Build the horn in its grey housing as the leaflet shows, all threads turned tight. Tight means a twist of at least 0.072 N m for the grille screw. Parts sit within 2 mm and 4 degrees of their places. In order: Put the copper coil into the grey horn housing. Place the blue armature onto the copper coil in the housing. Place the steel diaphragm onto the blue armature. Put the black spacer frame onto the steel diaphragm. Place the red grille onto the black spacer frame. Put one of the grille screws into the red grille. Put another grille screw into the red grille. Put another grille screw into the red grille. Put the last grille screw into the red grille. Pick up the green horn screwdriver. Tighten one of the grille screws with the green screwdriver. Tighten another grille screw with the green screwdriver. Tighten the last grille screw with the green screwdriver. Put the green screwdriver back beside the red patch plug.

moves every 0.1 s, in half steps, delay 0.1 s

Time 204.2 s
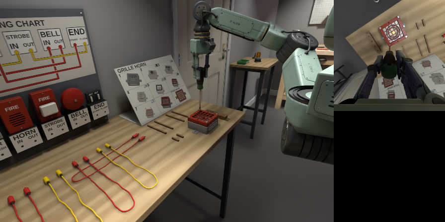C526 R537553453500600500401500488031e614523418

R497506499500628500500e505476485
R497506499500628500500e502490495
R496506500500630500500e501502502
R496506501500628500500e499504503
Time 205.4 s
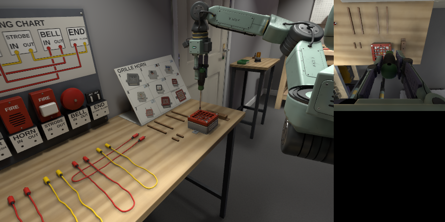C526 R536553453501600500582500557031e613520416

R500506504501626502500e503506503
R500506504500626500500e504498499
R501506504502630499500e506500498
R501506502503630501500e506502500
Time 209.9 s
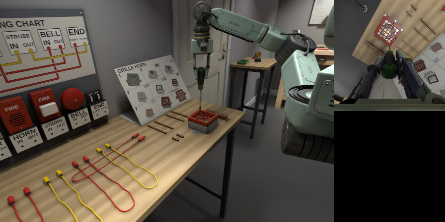C526 R537553452500600500403500526031e614526420

R496506500500624500500
R496506501500624500500e503470481
R496506501500624500500e501484491
R496506501501624502500e502500499
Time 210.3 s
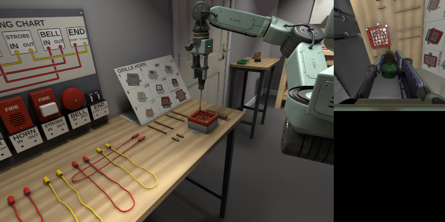C526 R537553452500600500455500589031e614520416

R496506501501626502500e502500499
R497506503501622502500e500506504
R497506503501624502500e501502502
R498506505501624502500e501504502
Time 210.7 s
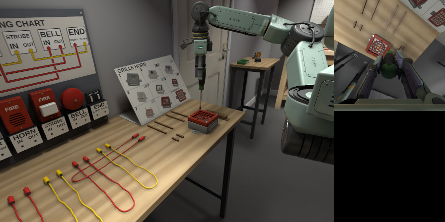C526 R536553452501600500538500593031e614520416

R500500500500482500500e500500500
hold
hold
hold
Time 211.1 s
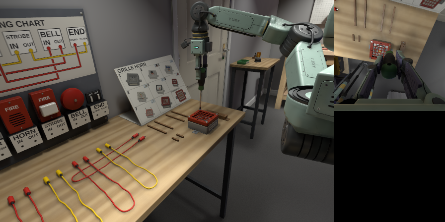C526 R536553452501600500541500591031e614520416

R500500500500498500500
hold
R500496500500506500500
R500490500500508500500
R501482491500482500500
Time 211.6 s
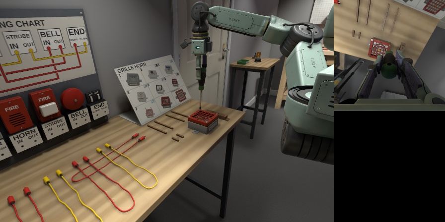C526 R536553452501600500542500591031e613520416

R503478480500448500500
R503484460500414500500
R506492444500392500500
R506498435498380501500
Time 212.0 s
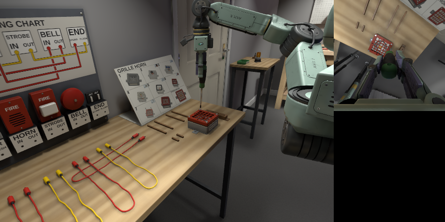C526 R537549447500600501501499600031e615523417

R509500436497380499500e516528509
R509502436497380499500e517512500
R508502434499378498500e520498490
R507500437500380500500e519494488
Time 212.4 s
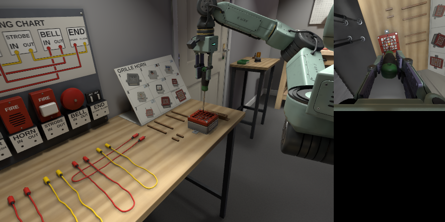C526 R538550434500600501426500567031e619527418

R506500439498382501500e515502494
R506504450497402499500e512500493
R504506466497432499500e507500495
R501504482500462500500e504500499
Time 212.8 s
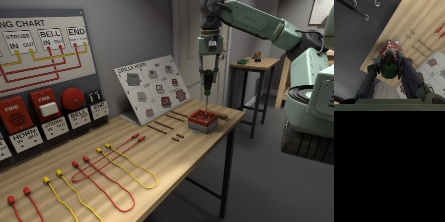C526 R540550422500600500400500498031e622526416

R500500496500486500500
hold
R500500500
hold
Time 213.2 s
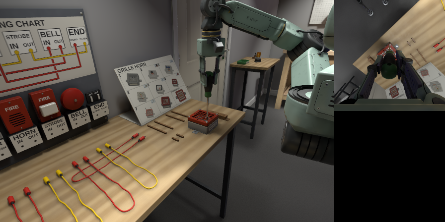C526 R540551421500600500401500487031e622527416

hold
R500506500
R498510501
R498512501
R498510501500508500500
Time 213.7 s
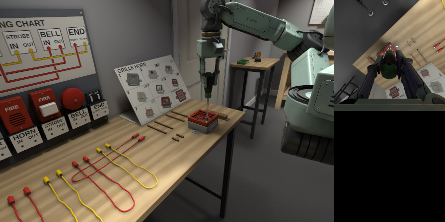C526 R539552421500600500401500487031e622527417

R498506501500550500500
R497506499500596500500
R497504499500620500500e513460469
R497504499500626500500e505482485
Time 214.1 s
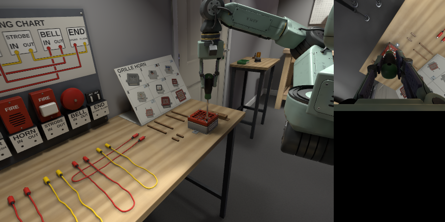C526 R539553421500600500405500531031e624521412

R496504501500624500500e500500500
R496504501500628500500e499504503
R496504501500628500500e499502503
R496504501501626502500e500500500
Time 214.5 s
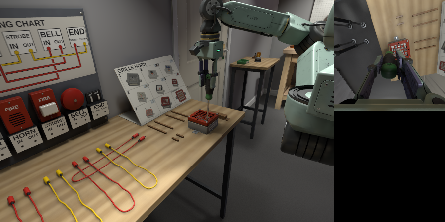C526 R539553421500600500464500593031e623520412

R497504503501626502500e502500499
R497504503500628500500e500502500
R499504503500628500500e501504502
R499504503500628500500e502500499
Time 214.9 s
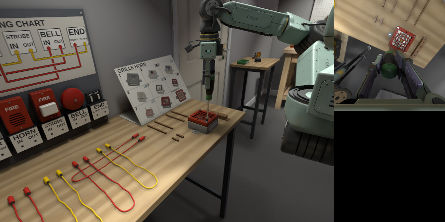C526 R538553421500600500549500587031e623520412

R501504502503626501500e503498497
R501504504500628500500e503498497
R501504504500628500500e504500499
R501502504500626500500e502500499
